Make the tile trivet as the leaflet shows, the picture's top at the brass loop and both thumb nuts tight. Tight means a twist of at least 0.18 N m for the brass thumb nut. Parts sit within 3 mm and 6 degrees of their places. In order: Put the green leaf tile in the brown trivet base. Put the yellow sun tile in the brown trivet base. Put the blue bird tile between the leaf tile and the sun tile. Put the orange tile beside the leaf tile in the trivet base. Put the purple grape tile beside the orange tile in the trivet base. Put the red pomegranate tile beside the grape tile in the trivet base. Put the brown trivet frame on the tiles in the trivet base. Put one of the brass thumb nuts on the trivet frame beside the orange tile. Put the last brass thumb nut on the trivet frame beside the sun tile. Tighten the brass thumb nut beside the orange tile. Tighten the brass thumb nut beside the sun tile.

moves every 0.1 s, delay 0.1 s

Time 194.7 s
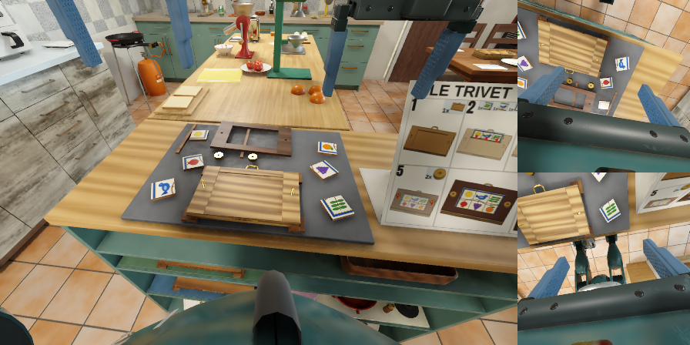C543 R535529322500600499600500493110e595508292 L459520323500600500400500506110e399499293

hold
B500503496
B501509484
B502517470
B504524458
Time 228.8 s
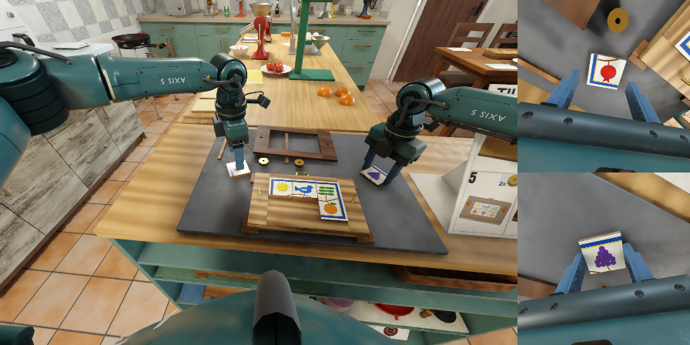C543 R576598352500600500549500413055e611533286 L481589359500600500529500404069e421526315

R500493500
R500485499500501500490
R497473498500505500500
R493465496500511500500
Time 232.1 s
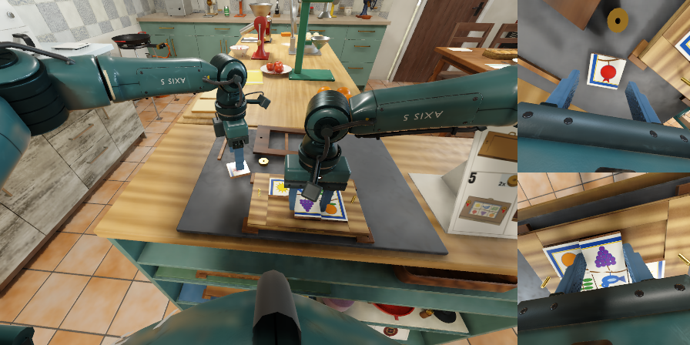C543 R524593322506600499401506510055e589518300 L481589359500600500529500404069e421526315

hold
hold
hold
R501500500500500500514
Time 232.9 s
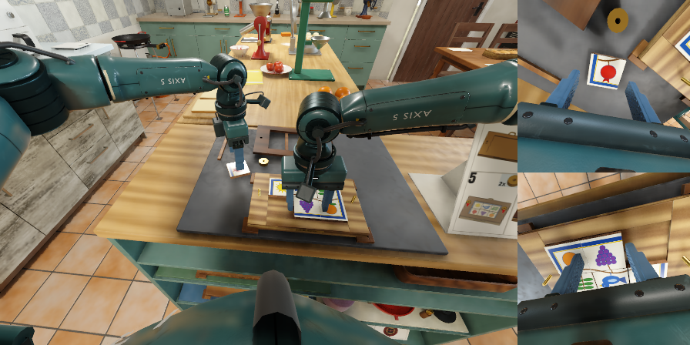C543 R524593322509600500401509510063e588518300 L481589359500600500529500404069e421526315

R500490499 L500506498500499500500
R502482501500497500500 L500512498500498501500
R505474503499493500500 L500518499500498501500
R512475505499485500479e510489490 L501517499
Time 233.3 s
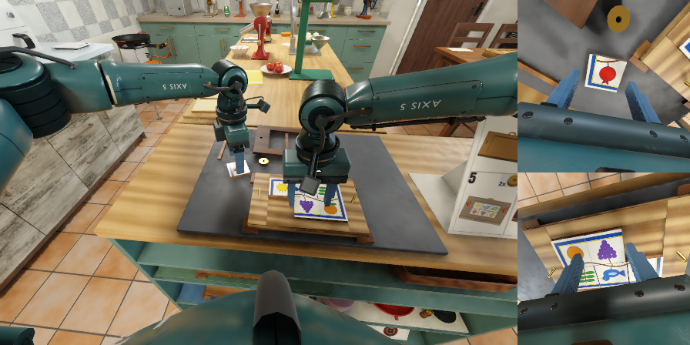C543 R525586323509600500401509505063e589515299 L481594359499600500531501405069e421528315

R521484509499474500500 L500512500
R531494513498464500500 L500506500500500500479
R539498517498456501500
R544500519497452502500
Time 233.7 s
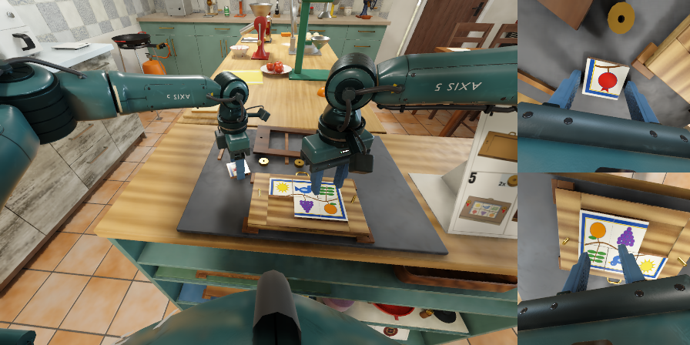C543 R537581328507600501411507456042e599517292 L481597359499600500531501405057e421530316

R546500520497451502500e529513480
R544500519498452502500e524510481
R539501517498454503500e519510484
R531501513498461503500
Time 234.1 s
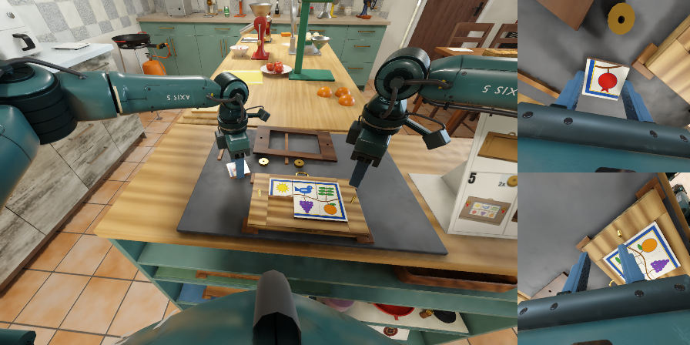C543 R556582336502600501460501408042e610522285 L481597359499600500531501405055e421530316

R522500510499471502500 L500500500500500500490
R513498506500482501500 L500496500
R505496502500491500500 L500489500
R502496500 L502479497500498500500
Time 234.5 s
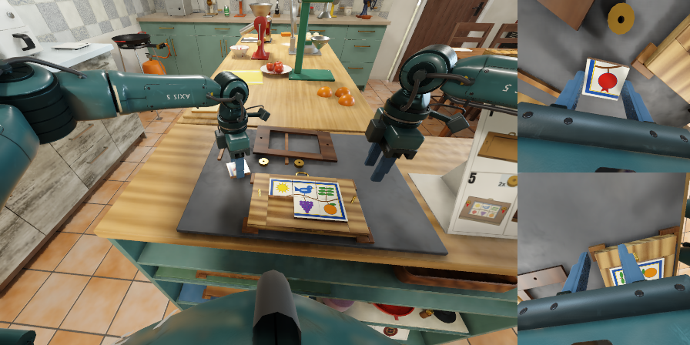C543 R563581338500600500490500401042e613524282 L481595359499600500531501405055e421529315

L505468492500493500500e501481497
R500499500 L512465484500485500500e503476496
L521473473500474500500
L529484462500464500500
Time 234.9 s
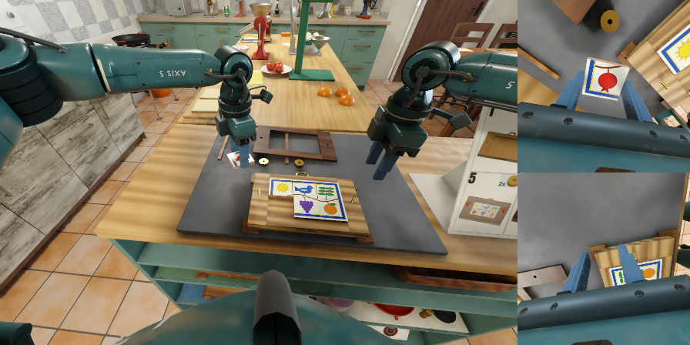C543 R563580339500600500490500401042e613524282 L486583352499600501553501415055e422520314

L535494454499457500500
L537500451499455500500
L535504453499456500500
L529509461500463499500e522490499
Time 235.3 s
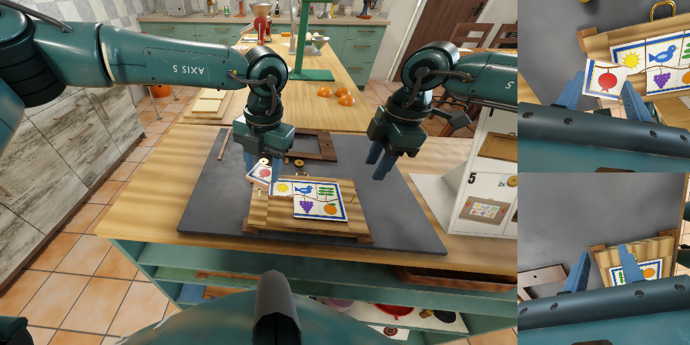C543 R563580339500600500490500401042e612524282 L501582332499600500593501463055e430514314

L521517472500473499500e518495500
L512518483499483500500
L505512493499493500500
L501506499
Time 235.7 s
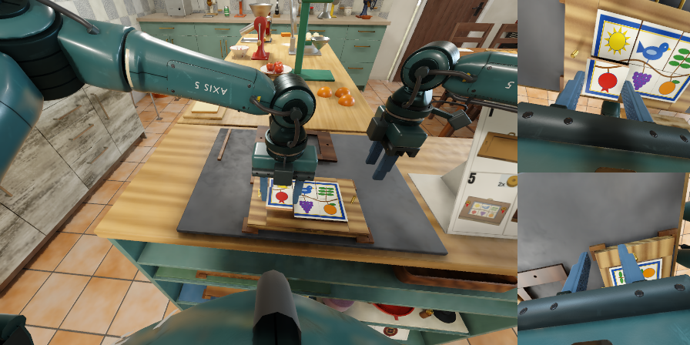C543 R563580339500600500490500401042e612524282 L507588324500600500599500490055e436513314

L500502500
hold
hold
L500502500
L500505499501499500500
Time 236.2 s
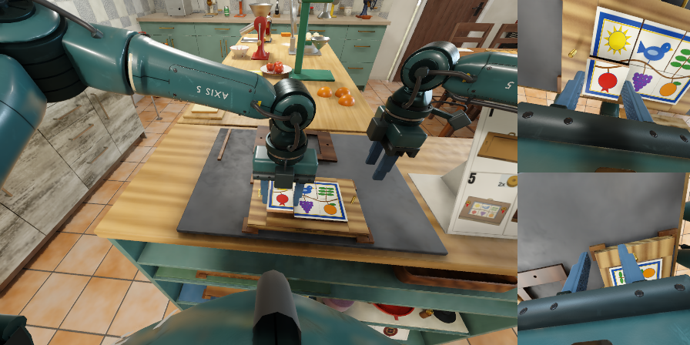C543 R563580339500600500490500401042e612524282 L507589324500600500599500490055e436514314

L501506498
L501505498
L502505499
L502505501500500499500
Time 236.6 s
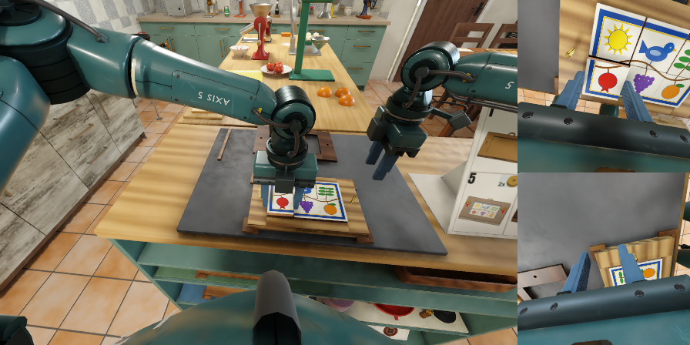C543 R563580339500600500490500401042e613524282 L508591323500600501600500491055e437515314

L501504502500500496500
L500502501499500493500
L499501500499500493500
L499501500500500496500
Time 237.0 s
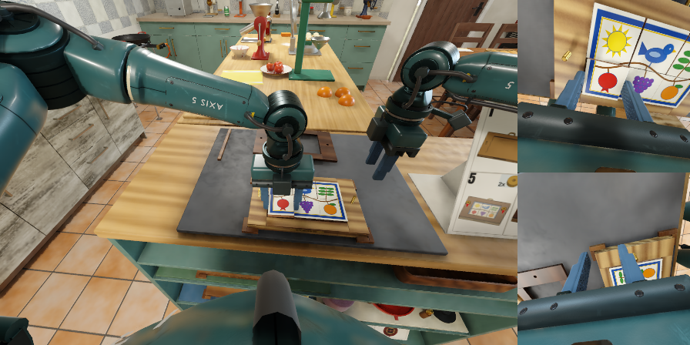C543 R563580339500600500490500401042e613524282 L508593323508600500599492491055e433517315

L500500499500500498500
hold
hold
hold
L500501500500500500515
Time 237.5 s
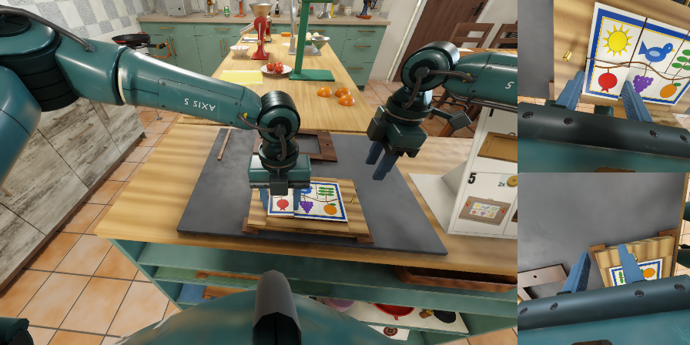C543 R563580339500600500490500401042e613524282 L508593323509600500599491491055e432517315

L500501500500500500508
hold
hold
R497500503 L499497500
R492500506 L499491500
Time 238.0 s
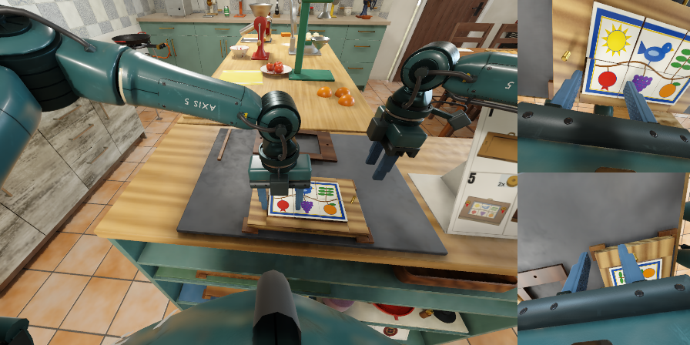C543 R563580339500600500490500401042e612524283 L508593323509600500599491491063e431517315

R482500513 L497482502500498500500
R471500522 L491474505500495500500
R461500530 L480474510499488501477
R454500536 L467484516498479501500
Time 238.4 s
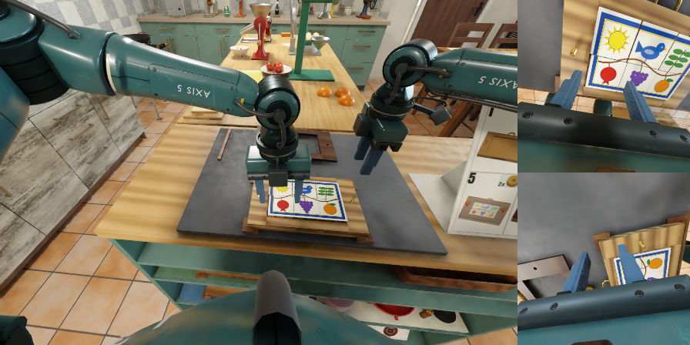C543 R553580346500600500490500401042e602523293 L505584324509600500599491496062e427512312

R450500539 L456494522498471502500
R448500539 L447498527498464503500
R450502538 L443500528498460504500e468495486
R454505535 L444500528498460504500e471495485
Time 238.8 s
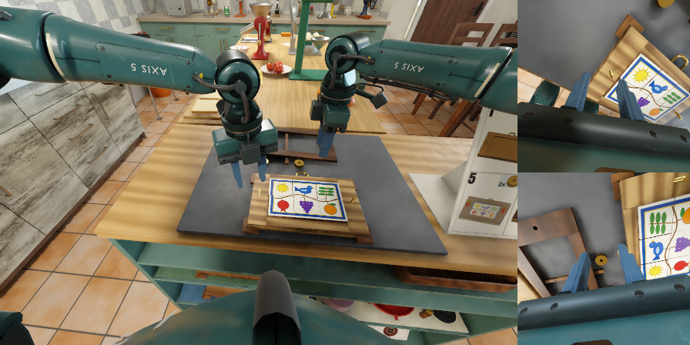C543 R532580362500600499490499401042e577525307 L485581334506600501590494542040e412510307

R463511529 L451500524498466504500
R474518521 L461500519499475503500
R486518512 L474499513500483502500
R495512506 L487496507500491502500
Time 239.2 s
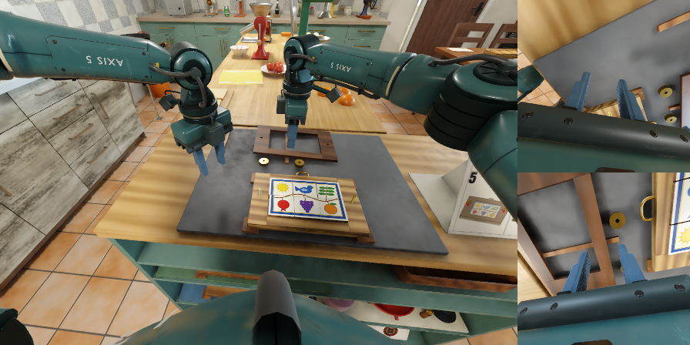C543 R518586373500600499490499401042e558530311 L466581344501600500562499578040e404510303

R499505502 L495495503
hold
hold
L501500500500500500500
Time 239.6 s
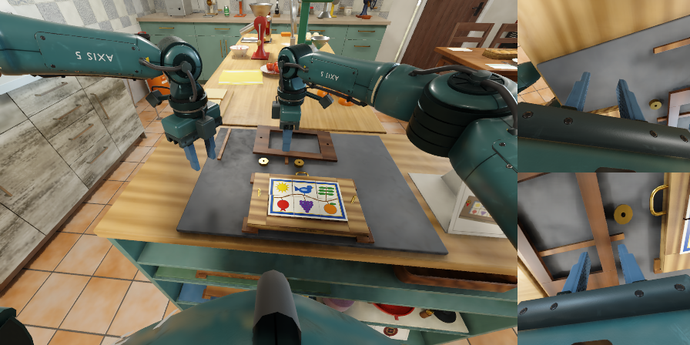C543 R517588374500600500490500401042e558531311 L463580345500600500558500581040e403509303

hold
hold
hold
R500504500500499503500
R500509500500499505500
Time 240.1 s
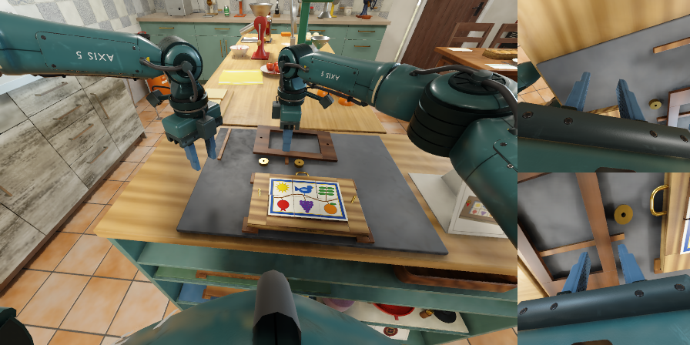C543 R517588374500600500490500401042e559531311 L464579345500600500558500581040e404509303

R500515500
R500517500499500502500
R500514500
R500508500500500501475
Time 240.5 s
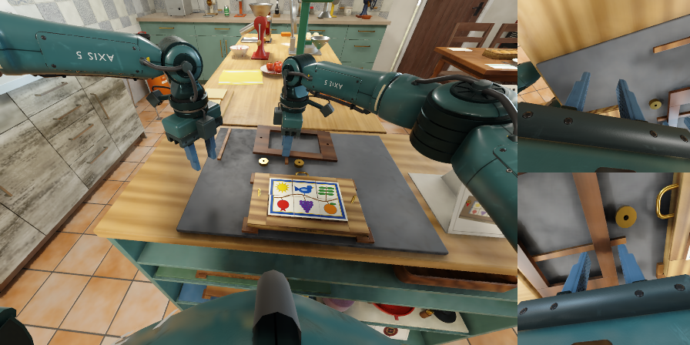C543 R517594374495600499491499400042e560535311 L464580345500600500558500581040e404509303

hold
hold
hold
hold
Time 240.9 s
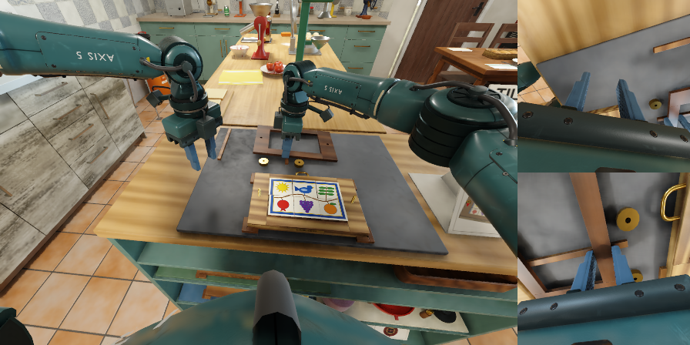C543 R517596374494600499491499400025e561535311 L464580345500600500558500581040e404509303

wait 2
R500494500500500500490
R500485499
R500472497
R500463492e506477498
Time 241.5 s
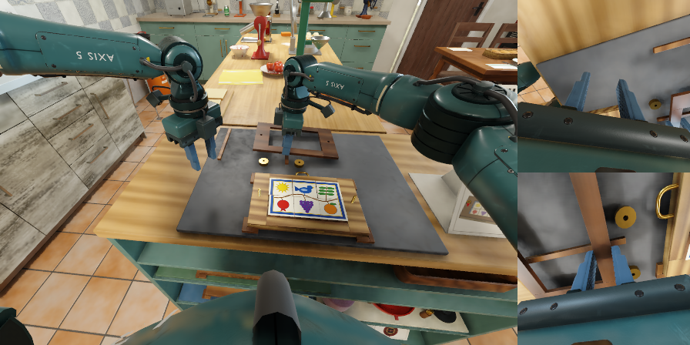C543 R517589373494600499491499400024e561532311 L464580345500600500558500581040e404509303

R500466480500500499500e518475494
R500476467
R499488453500500498500
R499496442
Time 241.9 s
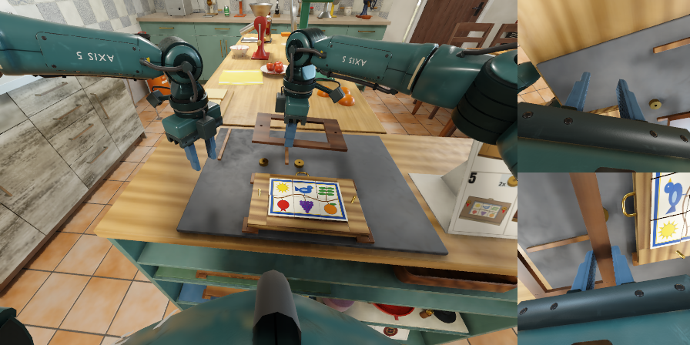C543 R517579360496600500490499400024e572523307 L464580345500600500558500581040e404509303

R498500436500500498500
R499500435
R499500436499500498500e521488488
R499501437499500498500e516488489
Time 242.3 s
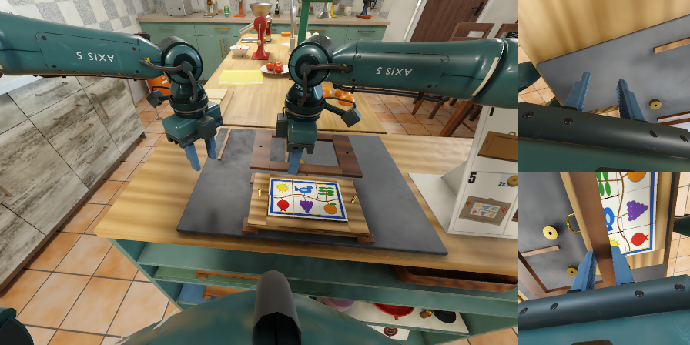C543 R516579333498600500490500400024e585518302 L464580345500600500558500581040e404509303

R499506447e509494493
R499511459e506499496
R499514474 L500500500
R499514487500500499500
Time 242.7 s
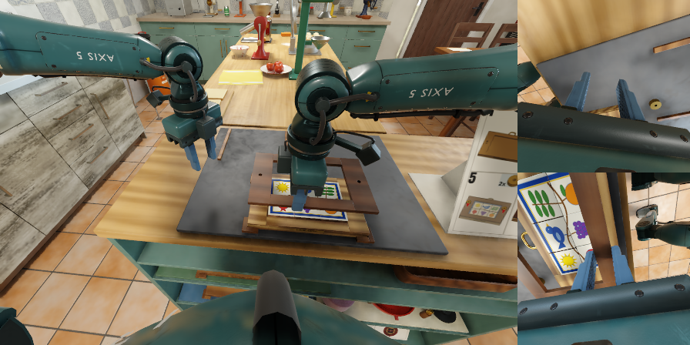C543 R515582315499600500490500400024e588517300 L464580345500600500558500581040e404509303

R499509495
hold
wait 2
R500500501
hold
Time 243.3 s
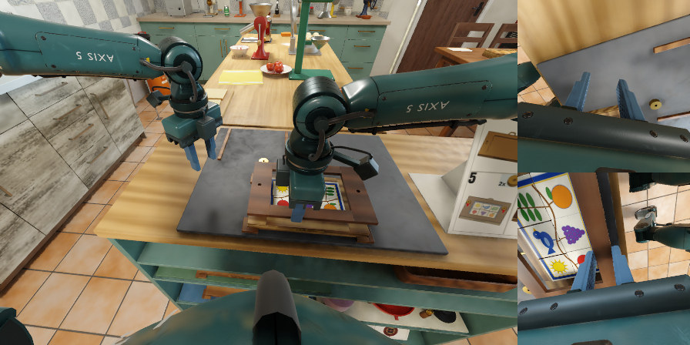C543 R515585313500600500490500400024e588518300 L464580345500600500558500581040e403509303

R501501501
R501503501
R500505500
R500505500
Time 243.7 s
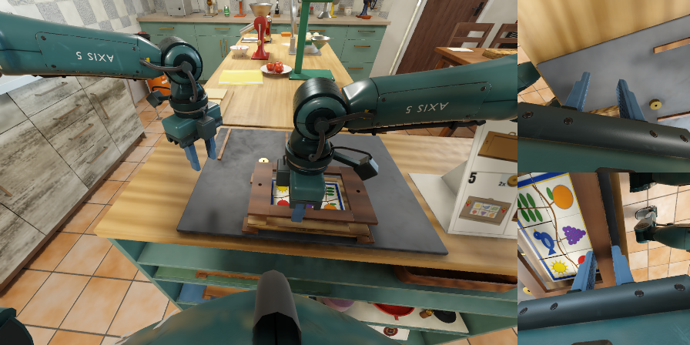C543 R515586314500600500490500400024e588519300 L464580345500600500558500581040e403509303

R500505500
R500505500500500501500
R500505500
R500505500
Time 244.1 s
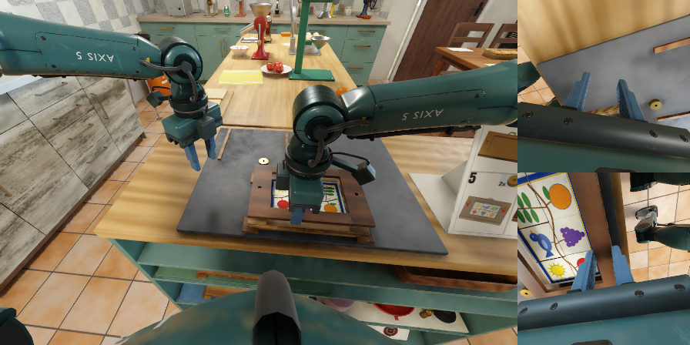C543 R515588314499600500490500400024e588520301 L464580345500600500558500581040e404509303

R500505500
R500506500
R500505500
R500504500
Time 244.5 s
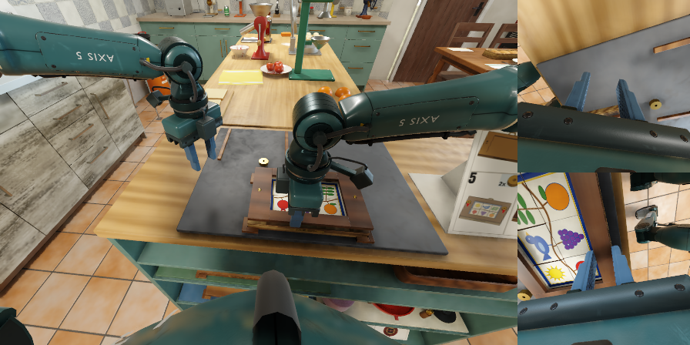C543 R515591314499600500490499400024e588521301 L464580345500600500558500581040e404509303

R500503500
hold
R500500500
hold
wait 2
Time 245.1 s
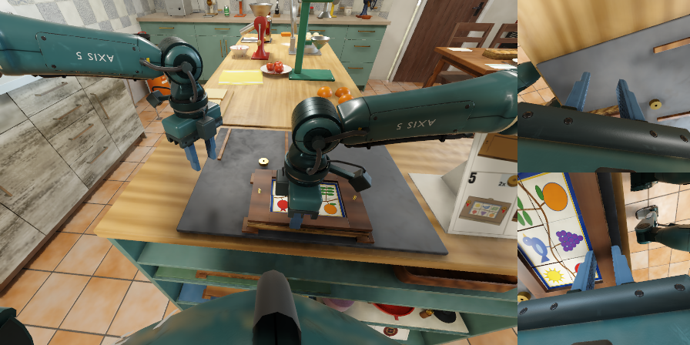C543 R515591314499600500490500400024e588522301 L464580345500600500558500581040e404509303

hold
hold
R501500500500500500514
R501500500500500500512
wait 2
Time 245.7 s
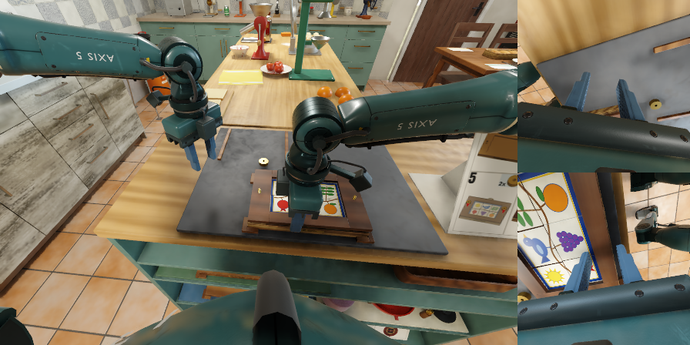C543 R515592314499600500490500400036e588522301 L464580345500600500558500581040e403509303

R500498500
R500493500
R500486501
R501478507500499500500
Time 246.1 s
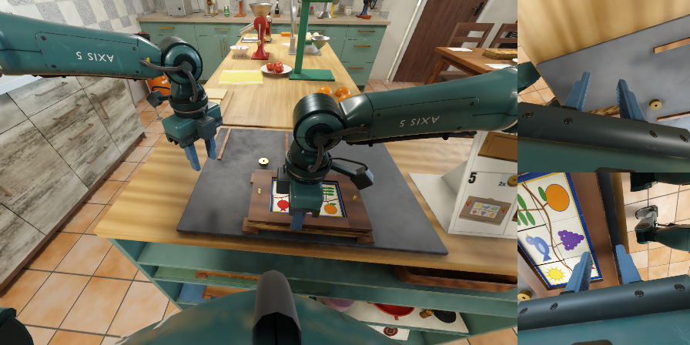C543 R515588314499600500490500400036e589520301 L464580345500600500558500581040e404509303

R503476515500497500504
R506484529500495500500
R509494542500493499500
R511499553500489499500
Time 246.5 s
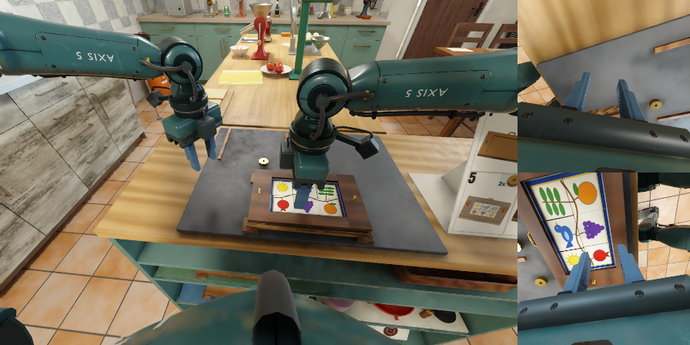C543 R518581326500600500497500400040e588519300 L464580345500600500558500581040e403509303

R512499559500487500500
R513500561500487500500e485508509
R513503561501488500500e480506510
R511511552501490500500e479511511
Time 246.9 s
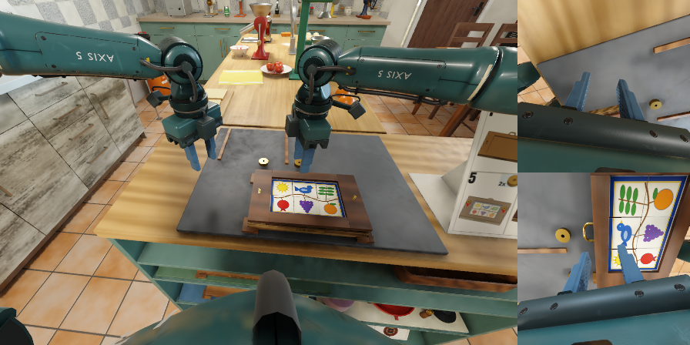C543 R524582351500600499516499401040e582523304 L464580345500600500558500581040e404509303

R509517541501492500500
R506519526501495500500
R503517514
R501510506
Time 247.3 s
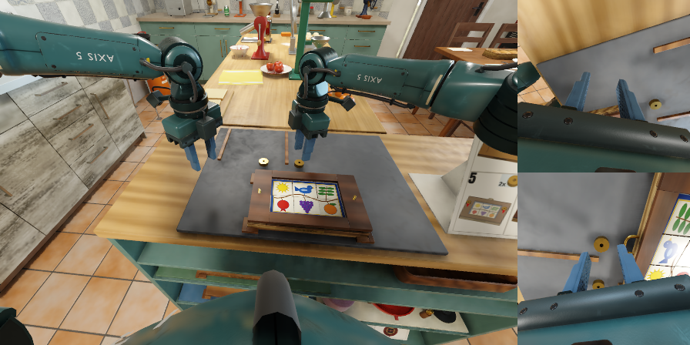C543 R527589364500600499524499403040e576529308 L464580345500600500558500581040e404509303

R500504502
hold
hold
R500501500
R500504500501499500500
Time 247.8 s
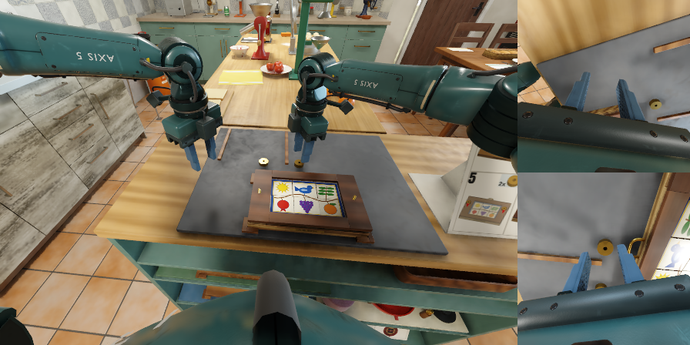C543 R527590364500600499524499403040e576529308 L464580345500600500558500581040e404509303

R499509499
R499515499
R499518500
R500515500
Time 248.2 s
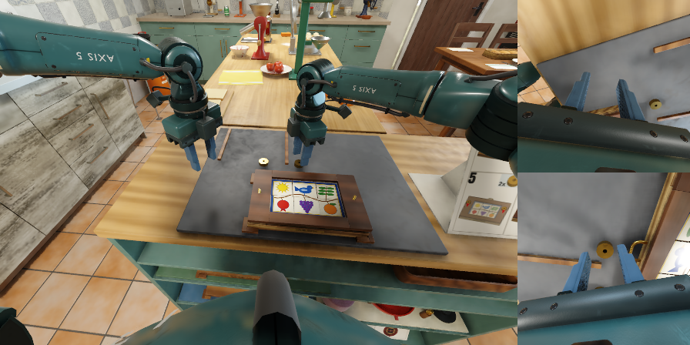C543 R526595364500600500525500403040e576532308 L464580345500600500558500581040e404509303

R500508500500500500478
R500503500
hold
hold
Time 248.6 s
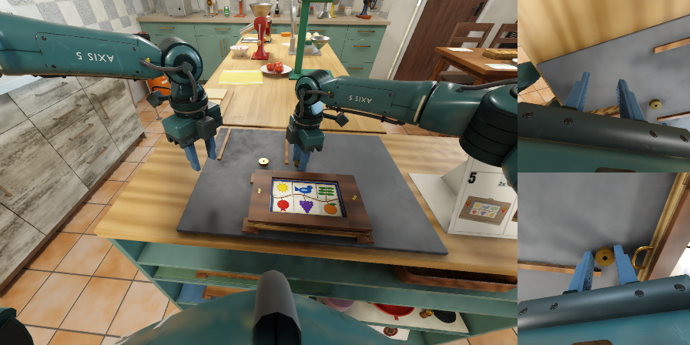C543 R526598364500600500525500403026e576533308 L464580345500600500558500581040e404509303

hold
R500494500
R500485500500499500490 L501500501
R502471497500495499500 L506500503500499500500
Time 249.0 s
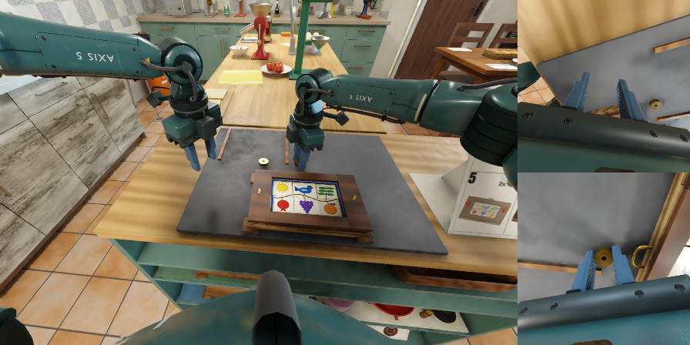C543 R526596364500600500525500403026e576533308 L464580345500600500558500581040e404509303

R504462494500490499500 L513500507500498500500
R509463488500480500500 L525500514500497500500
R513472482500469500500 L536500520500496500500
R518484475500460500500 L546501526500494500500
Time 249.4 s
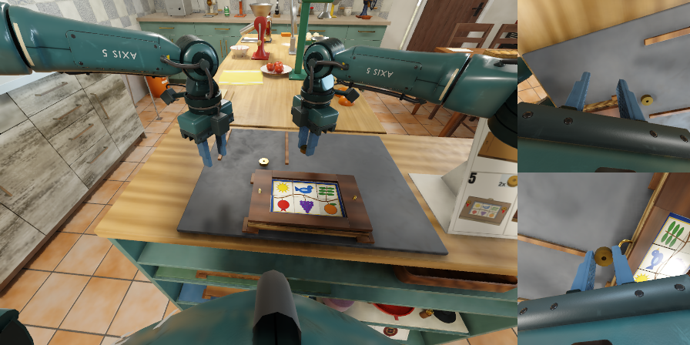C543 R530580359500600501553500415025e582525305 L474580351500600500555500584040e414510308

R521494469499454500500 L551502530500492500500
R524499464499452499500e536499480 L550508528500493500500
R526500461499451499500e537500477 L544515525501494500500
R525500463499452499500e535504476 L530520518501496500500
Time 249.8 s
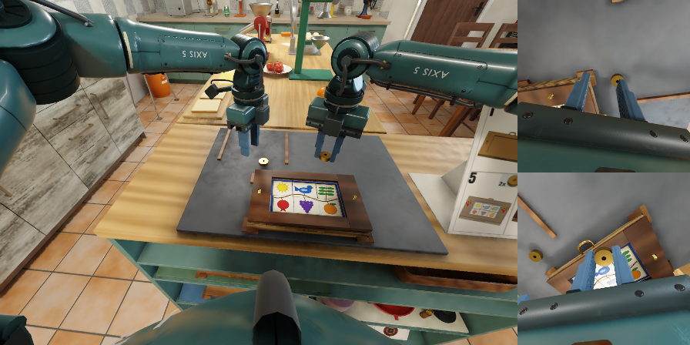C543 R540579344500600501595500470025e598524296 L494583363499600500546501589040e438517315

R522501466499453500500e530504477 L519521511501497499500
R518504473499458500500 L508515506
R514507479500464499500 L502508502
R509512486500475499500
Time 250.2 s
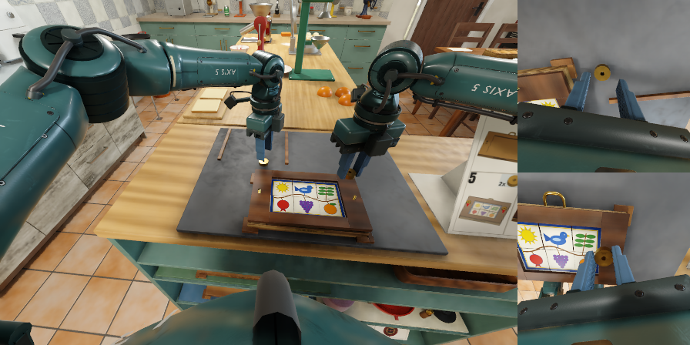C543 R548580332500600501595500532025e608527288 L500589366500600500543500590040e445522316

R505516492499485500500
R502512497499494500500
R501506499
hold
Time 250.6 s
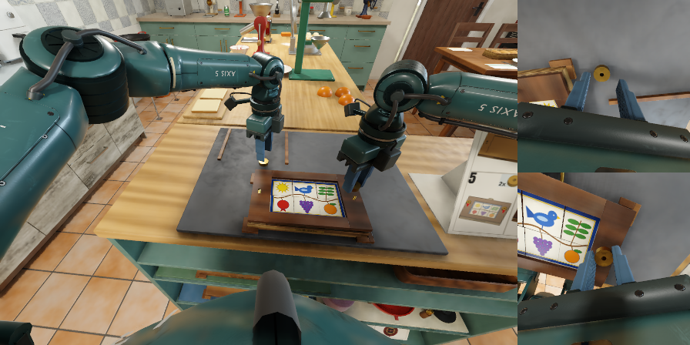C543 R549585330500600500589500545025e610529286 L500590366500600501543499590040e444522316

R500500500500500500500
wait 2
R500500498 L499504499
R501500496 L499509498
R503500494 L499515498
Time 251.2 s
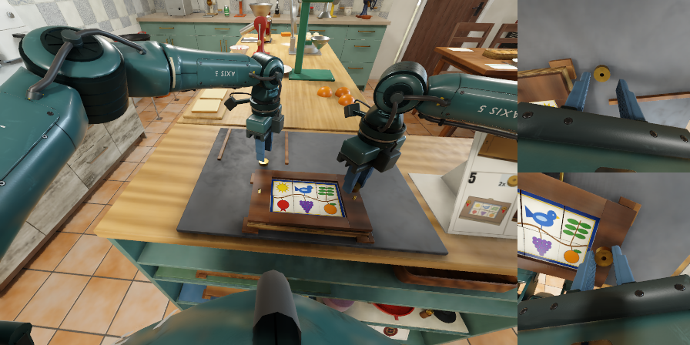C543 R549585329501600500589500545025e611529286 L499591366500600501543499590040e444522316

R504500493 L500517499
R503502494 L500514499
R501505497 L500508499500500501479
R500507499 L500503500
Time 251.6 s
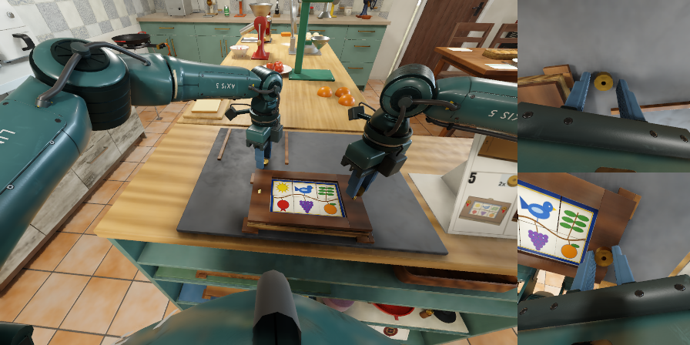C543 R551586327500600500589500545025e612530284 L499597365500600500543500590040e444525317

R500508500 L501500501500500500500
R500507500 L500500500
R500505500
R500502500
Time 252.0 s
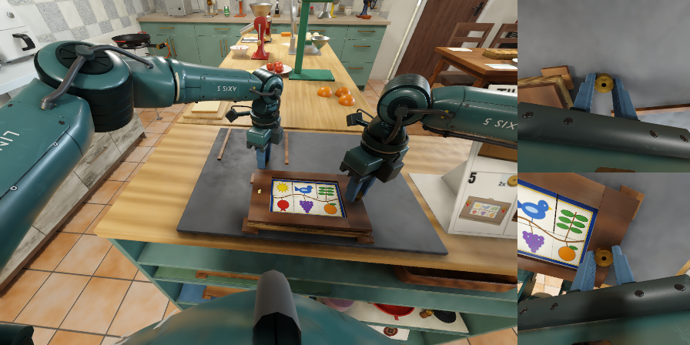C543 R551589327500600500589500545025e612531284 L499597365500600501543500590026e444525317

hold
L500500501500500500490
L500499501
L500493500
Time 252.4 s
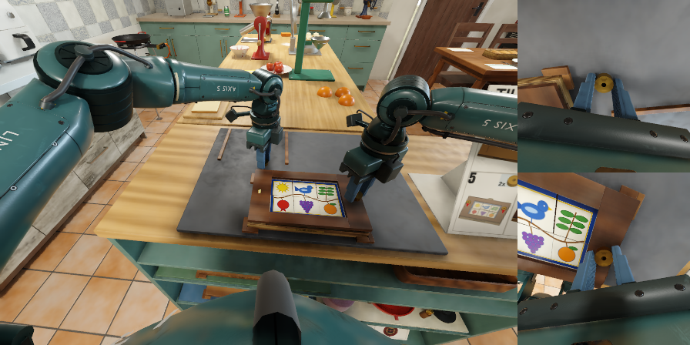C543 R551589327500600500589500545025e612531284 L499597365500600501543500590026e444525317

L500485499
L500472494500499500500
L501462486499497500500
L501463472500494500500
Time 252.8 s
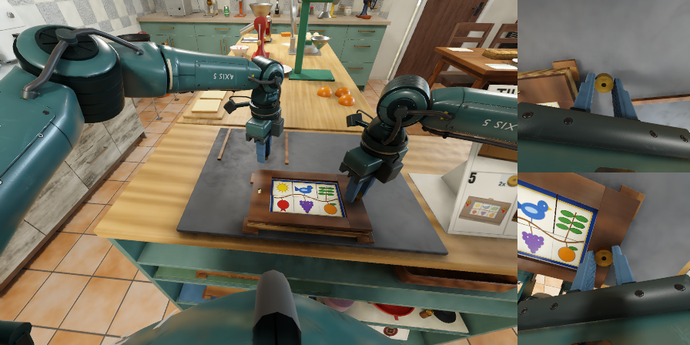C543 R551589327500600500589500545025e612531284 L499586362500600501541500591026e442518316

L500473459500491500500
L500485449499489500500e481471488
L500496445499489500500
L500506452499490500500
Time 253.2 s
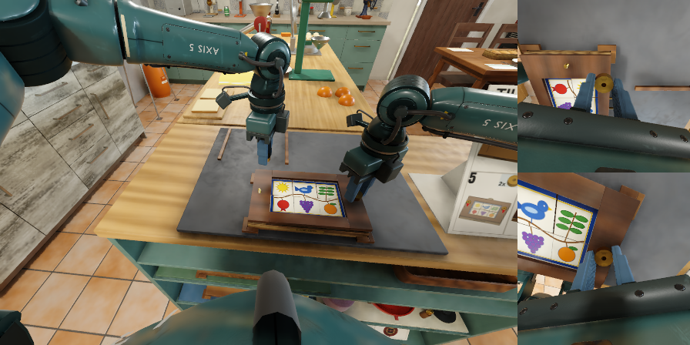C543 R551589327500600500590500545025e612531284 L499579342500600501528499596026e434506311

L500513463499492500500
L500515478499495500500
L500512491
L501507497
